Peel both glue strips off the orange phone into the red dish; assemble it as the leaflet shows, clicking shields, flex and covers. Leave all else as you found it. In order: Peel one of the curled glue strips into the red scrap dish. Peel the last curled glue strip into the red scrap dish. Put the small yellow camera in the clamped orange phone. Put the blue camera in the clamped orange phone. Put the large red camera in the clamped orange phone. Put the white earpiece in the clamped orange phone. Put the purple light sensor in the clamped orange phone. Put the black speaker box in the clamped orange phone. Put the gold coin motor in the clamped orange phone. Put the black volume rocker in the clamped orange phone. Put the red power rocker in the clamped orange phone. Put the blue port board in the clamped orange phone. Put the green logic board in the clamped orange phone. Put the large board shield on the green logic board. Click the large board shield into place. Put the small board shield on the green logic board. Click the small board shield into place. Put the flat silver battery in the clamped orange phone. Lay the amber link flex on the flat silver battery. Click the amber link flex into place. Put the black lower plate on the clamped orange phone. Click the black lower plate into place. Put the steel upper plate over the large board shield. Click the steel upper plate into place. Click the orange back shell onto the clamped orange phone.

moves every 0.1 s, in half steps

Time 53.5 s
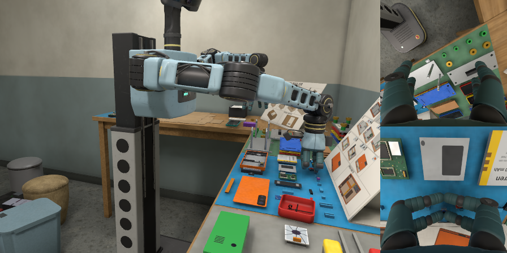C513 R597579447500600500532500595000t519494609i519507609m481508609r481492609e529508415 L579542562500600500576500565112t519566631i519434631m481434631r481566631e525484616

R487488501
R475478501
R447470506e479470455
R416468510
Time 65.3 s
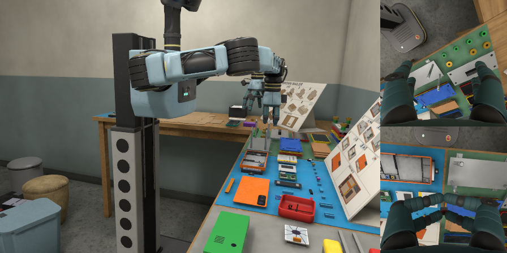C513 R575551495500600499526501597000t519493608i519507608m481510609r481490610e533491431 L579542562500600500576500565112t519566631i519434631m481434631r481566631e525485616

R447486595502514501500
R456498577502512501500t500500499
R465502559t500501498i500498498m500495497r500505496
R478502535
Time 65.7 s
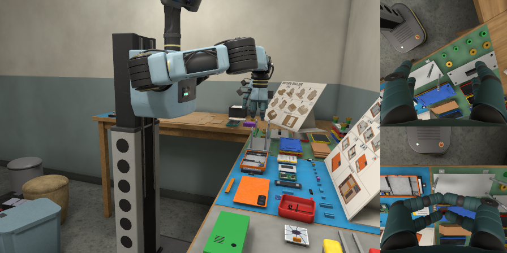C513 R567549509500600500533500594000t519493608i519507608m481510609r481490610e534490440 L579542562500600500576500565112t519566631i519434631m481434631r481566631e525485616

R487502517500502500500
Rt500500501i500499500m500497498r500503498
Ri500500501
Ri500499500
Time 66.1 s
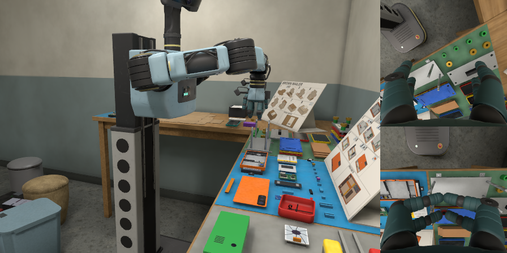C513 R566550511500600499534501594000t519493609i519507608m481510609r481491609e534491442 L579542562500600500576500565112t519566631i519434631m481434631r481566631e525485616

Rt500501499i500499499m500496497r500504497
Rt500502499i500498498m500495497r500505497 B500497500
B501488500
Rt500500499i500500499m500497498r500503498 B503475501
B506462502
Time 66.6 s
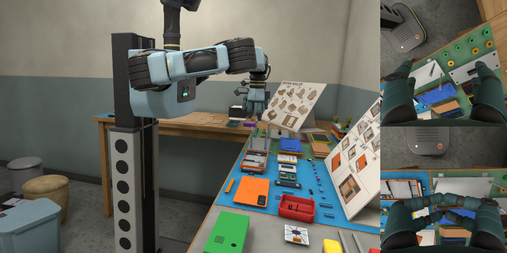C513 R565550508500600499533501594000t519493608i519507608m481510609r481491609e533491437 L578543559500600499576501565112t519566631i519434631m481434631r481566631e524485612

B508451502
R498498493t500501499i500498499m500496497r500504497 B508443502
Rm500495497r500505497 B509437503
B509434503
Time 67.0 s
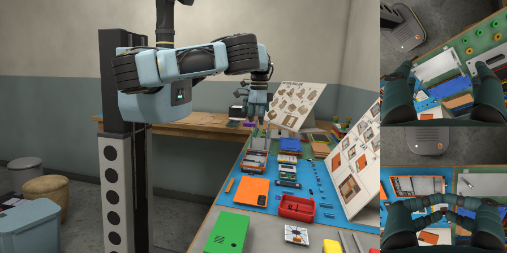C513 R562550488500600500533500594000t519493607i519507607m481510609r481491609e529491415 L574542539500600500576500565112t519566631i519434631m481434631r481566631e519485590

Rt500500501i500500501m500497498r500503498 B510433503
B509437503
B508443503
Rt500501499i500498499m500496497r500504497 B507451502
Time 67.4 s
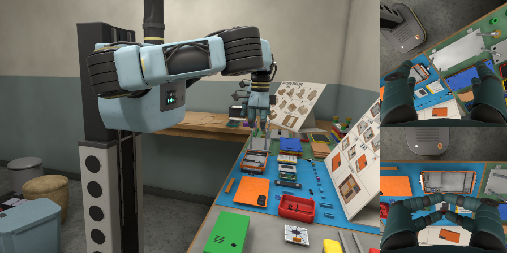C513 R555550460500600500532500595000t519493609i519507608m481510609r481491609e524491391 L567542511500600500575500566112t519566631i519434631m481434631r481566631e512485565

R496500505500500500500t500502499i500498498m500495497r500505497 B505461501
Ri500498498 B504474501
Rt500501500i500500499m500497498r500503498 B502488500
hold
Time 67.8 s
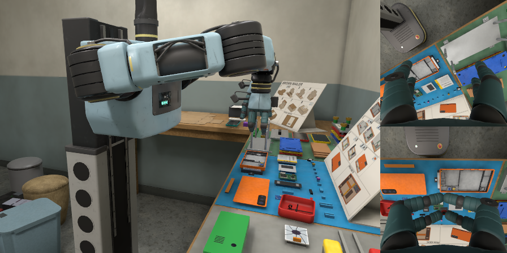C513 R553550448500600500532500595000t519493608i519507608m481510610r481491610e522491379 L565542499500600500575500566112t519566631i519434631m481434631r481566631e510484553

R501500504
Ri500499500
hold
hold
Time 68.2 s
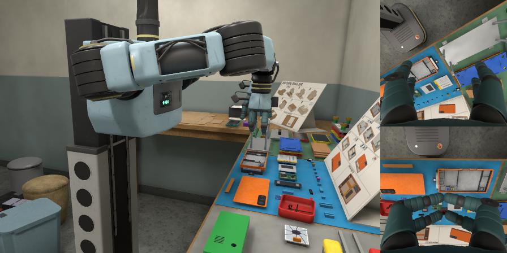C513 R553550449500600500532500595000t519493608i519507608m481510610r481491610e522491379 L565543501500600500575500566112t519566631i519434631m481434631r481566631e510485553

hold
hold
hold
hold
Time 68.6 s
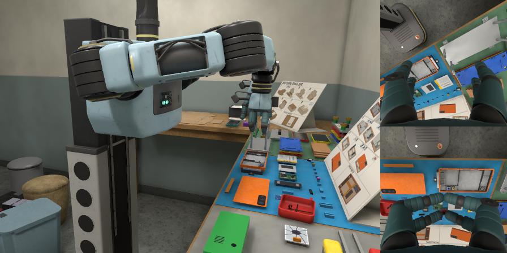C513 R553550449500600500532500595000t519493608i519507608m481510610r481491610e522491379 L565542500500600500575500566112t519566631i519434631m481434631r481566631e510485553

hold
R497504497
R496512499
R496536499
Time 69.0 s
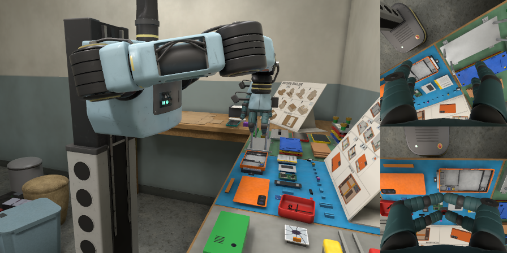C513 R553550449500600500532500595000t519493608i519507608m481510610r481491610e522491379 L565542500500600500575500566112t519566631i519434631m481434631r481566631e510485553

R495560496
R495580496
R495588496501502498500
R495582496
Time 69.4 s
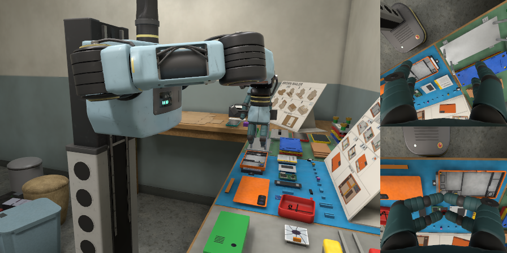C513 R553561448500600500532500595000t519493608i519507608m481510610r481491610e523496379 L565542500500600500575500566112t519566631i519434631m481434631r481566631e510485553

R495572496e502528507
R496556499
R496540499
R496524499502500501500
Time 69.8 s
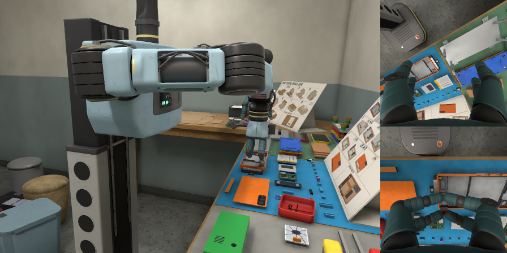C513 R553572448500600500533500595000t519493608i519507608m481510610r481491610e523500379 L565542500500600500575500566112t519566631i519434631m481434631r481566631e510485553

hold
hold
hold
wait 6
R500506500498504499500
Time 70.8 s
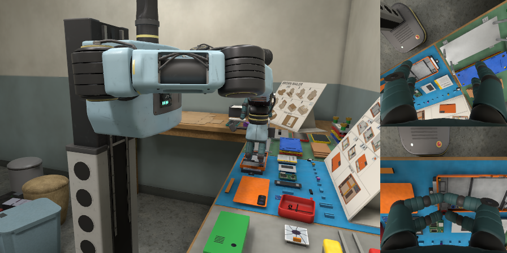C513 R552573448500600500533500595000t519493608i519507608m481510610r481491610e523501379 L565542500500600500575500566112t519566631i519434631m481434631r481566631e510485553

R501514502498508499500
R501520502
R499522502
R498516499
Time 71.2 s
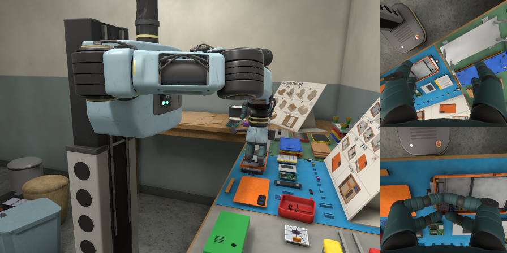C513 R553576449500600499536501593000t519493608i519507608m481510610r481491610e523503381 L565542500500600500575500566112t519566631i519434631m481434631r481566631e510485553

R496510499501502498500t500500499
Rt500498500i500501500m500498499r500501499
R499500498t500496500i500503500m500501499r500499499
Rt500495501i500505501m500503500r500497500
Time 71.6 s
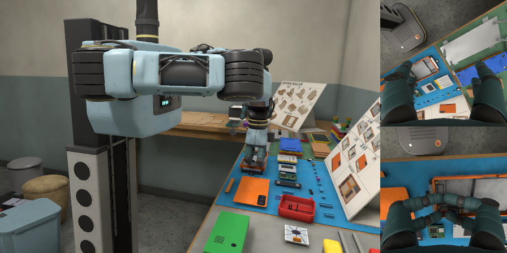C513 R553577449500600500537500593001t519491608i519508608m481510609r481491609e523503381 L565542500500600500575500566112t519566631i519434631m481434631r481566631e510485553

Rm500503500
hold
Rt500499500
R498496499t500499500i500501500r500499500
R498492499
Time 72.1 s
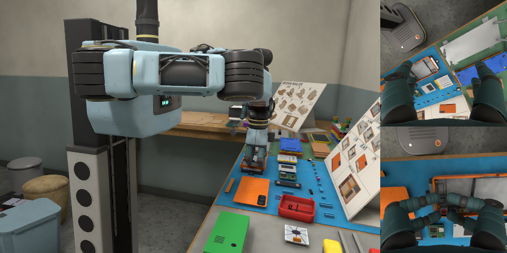C513 R553577449500600500537500593009t519488609i519512609m481513609r481488609e523503381 L565542500500600500575500566112t519566631i519434631m481434631r481566631e510485553

R498486499r500499500
R496480499
R496480499
R496482499
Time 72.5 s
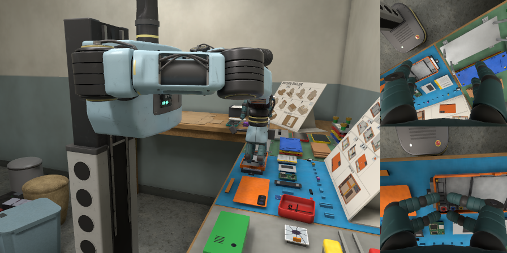C513 R553575449501600500537500593009t519487609i519513609m481513609r481487609e523502380 L565542500500600500575500566112t519566631i519434631m481434631r481566631e510485553

R498488499
hold
hold
hold
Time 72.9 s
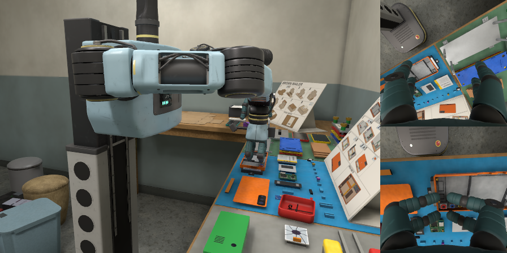C513 R553573449500600500537500593009t519487609i519513609m481513609r481487609e523502380 L565542500500600500575500566112t519566631i519434631m481434631r481566631e510485553

R493488488t500495500i500505500m500505500r500495500
R489478472500504500500
R482466445500510500500
R475460418502518501500i500502500m500502500e492466415
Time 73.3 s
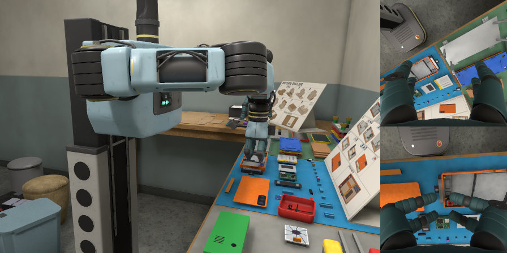C513 R552570444501600500539500592019t519482609i519517609m481517609r481483609e523500376 L565542500500600500575500566112t519566631i519434631m481434631r481566631e510485553

R466454389501524502500e482458389
R457448368501530502500
R453446352501532504500
R450444348499534504500
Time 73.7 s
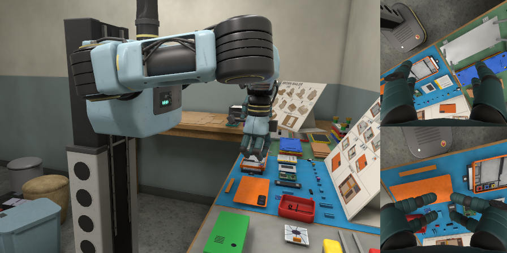C513 R547563427500600501551499586019t519482609i519518609m481518609r481482609e519493356 L565542500500600500575500566112t519566631i519434631m481434631r481566631e510485553

R451444344499536504500
R449444345499536504500e408468367
R449444343499536504500e392470373
R449442343499536502500
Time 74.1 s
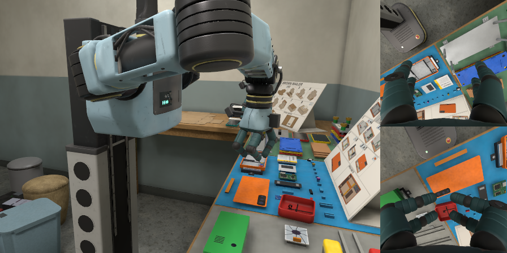C513 R538553399500600502568499573020t519482609i519518609m481518609r481482609e505488334 L565542500500600500575500566112t519566631i519434631m481434631r481566631e510484553

R449444343499536504500
R451444346501536504500
R451444346501534504500
R451444344501534502500
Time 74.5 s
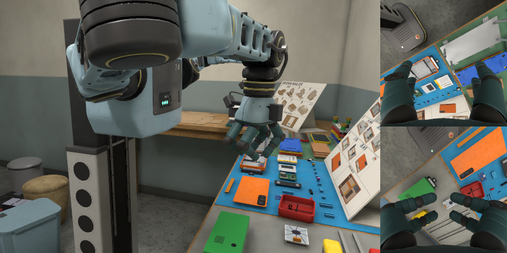C513 R532545378499600503580499560020t519482609i519518609m481518609r481482609e484488317 L565542500500600500575500566112t519566631i519434631m481434631r481566631e510485553

R449444343499536502500e356518450
R449444343499536502500e364516467
R449444343499536504500
R451444346499536504500
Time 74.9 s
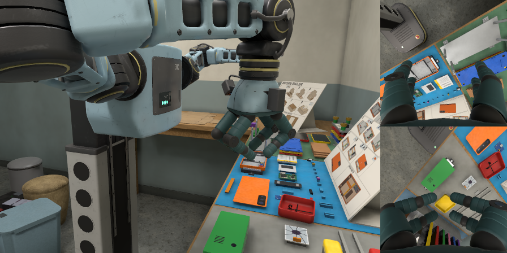C513 R524535350499600504591499542020t519482609i519518609m481518609r481482609e461491310 L565542500500600500575500566112t519566631i519434631m481434631r481566631e510485553

R451444346499536504500
R449446343499536502500
R448452341499536502500
R448462341499534502500
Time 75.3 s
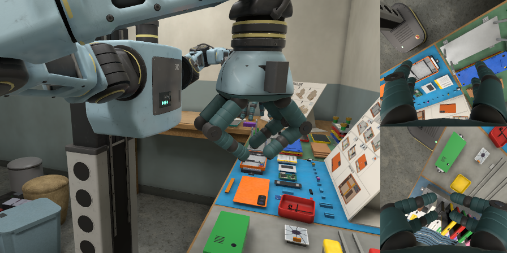C513 R518528328500600505597499526020t519482609i519518609m481518609r481482609e447496310 L565542500500600500575500566112t519566631i519434631m481434631r481566631e510485553

R449482339499534502500
R449504339499534502500
R449534343499536502500
R450558350499536502500
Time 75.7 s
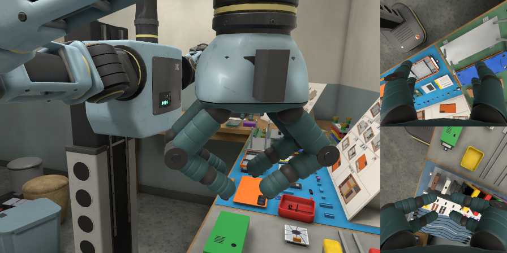C513 R509528300500600507600499505020t519482609i519518609m481518609r481482609e440500310 L565542500500600500575500566112t519566631i519434631m481434631r481566631e510485553

R452578356499536502500
R455590361500536500500
R456598366498536499500
R455602368498536499500
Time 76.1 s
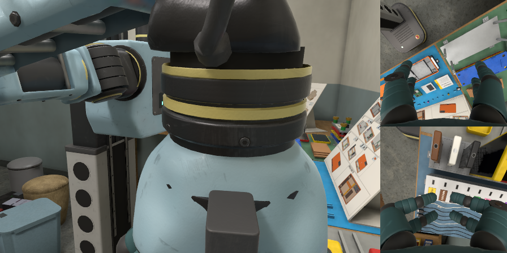C513 R503542278501600509599500485020t519482609i519518609m481518609r481482609e437502311 L565542500500600500575500566112t519566631i519434631m481434631r481566631e510485553

R457600370498534499500
R457596374498534499500
R461588384498532499500
R466580397498528501500e563494490 Le502504501
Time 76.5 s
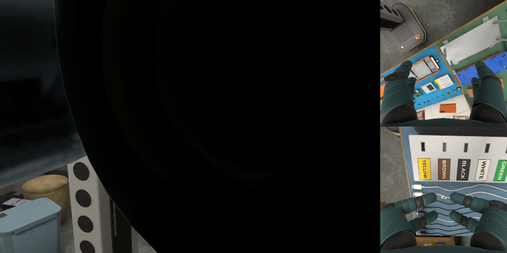C513 R497558259503599510595500467020t519482609i519518609m481518609r481482609e442502310 L565542500500600500575500566112t519566631i519434631m481434631r481566631e510485553

R472568414498524501500
R476554429496518501500
R482540445494514500500
R487532463
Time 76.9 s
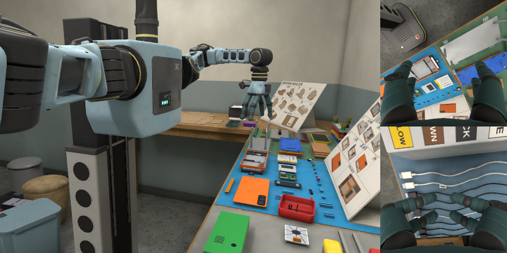C513 R494567248503600509591501458020t519482609i519518609m481518609r481482609e453502309 L565542500500600500575500566112t519566631i519434631m481434631r481566631e510485553

R491520479496504499500
R496510491
R499502498
hold
hold
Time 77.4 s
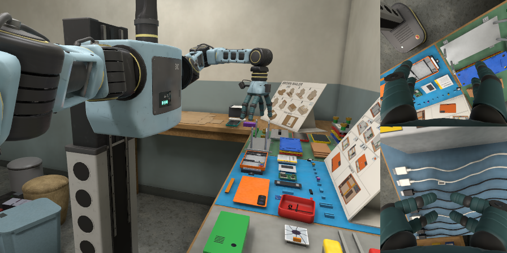C513 R493569246504600508590500457020t519482609i519518609m481518609r481482609e456503309 L565542500500600500575500566112t519566631i519434631m481434631r481566631e510485553

hold
hold
R499498504
R500498506
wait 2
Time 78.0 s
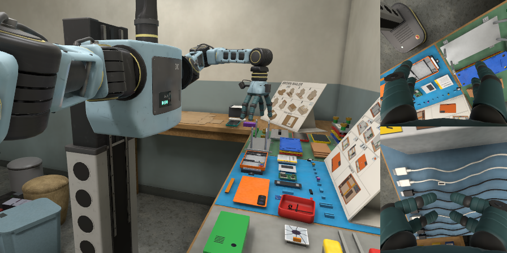C513 R493569246504600507590500457020t519482609i519518609m481518609r481482609e455503309 L565542500500600500575500566112t519566631i519434631m481434631r481566631e510485553

hold
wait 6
R500498508502500501500t500501499i500498499m500498499r500502499
R504500518502500499500t500503498i500495497m500495497r500505497
R509512529507502498500t500501500i500498499m500498499r500502499
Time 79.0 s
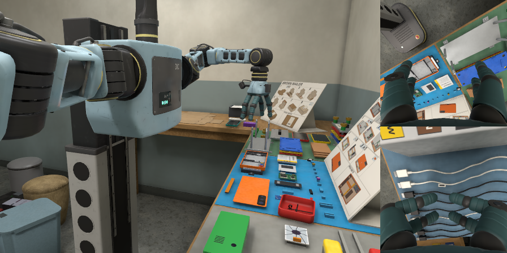C513 R494569247504600508590500457015t519484608i519515608m481515608r481485608e455503309 L565542500500600500575500566112t519566631i519434631m481434631r481566631e510485553

R512526541510504494500i500500501m500500501r500500501
R515534543514504495500
R514536541512504495500
R510532532509502496500m500501500
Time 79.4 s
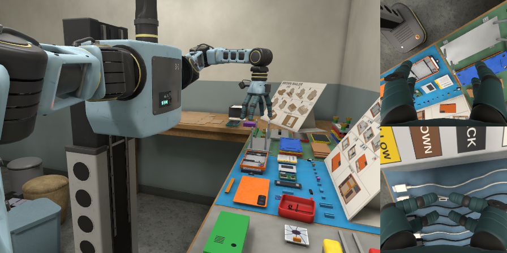C513 R496574254507599514589501455016t519483609i519516609m481516609r481484609e452504309 L565542500500600500575500566112t519566631i519434631m481434631r481566631e510485553

R506526522
R503516513
hold
hold
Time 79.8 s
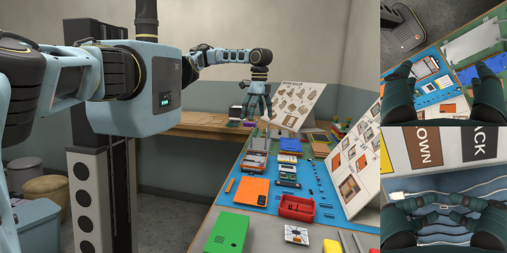C513 R497577256507598516589501455016t519483609i519516609m481516609r481484609e451505309 L565542500500600500575500566112t519566631i519434631m481434631r481566631e510485553

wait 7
R499506504
R501514504
R501520504498500499500
R501520504
